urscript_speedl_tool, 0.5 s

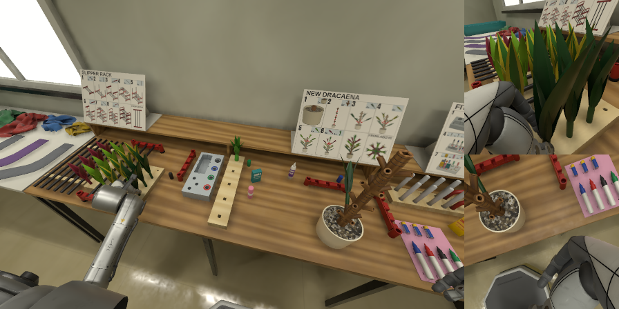R 435 445 69, -81 55 -18, 46 80 37, 14, tips 15 29 134, 16 72 136, 7 47 80, -11 44 71. L -427 650 457, 23 88 42, 87 0 -49, 0, tips 17 -39 134, 18 -61 135, 7 -47 76, -11 -44 67. Base. Camera 715, 0 69 73, 100 0 0

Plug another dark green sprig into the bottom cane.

speedl(in_tool([0.000, 0.000, 0.000, 0.00, 0.00, 0.00]), a=5) # right
rq_move(220) # right
set_thumb([0.000, 0.000, 0.000]) # right
set_index([0.000, 0.000, 0.000]) # right
set_middle([0.000, 0.000, 0.000]) # right
set_ring([0.000, 0.000, 0.000]) # right
speedl(in_tool([0.024, 0.009, -0.054, -0.07, 0.04, 0.04]), a=5) # left
rq_move(255) # left
set_thumb([0.000, 0.002, 0.001]) # left
set_index([0.000, 0.000, 0.000]) # left
set_middle([0.000, 0.000, -0.009]) # left
set_ring([0.000, -0.003, -0.009]) # left
set_base([0.000, 0.000, 0.000])
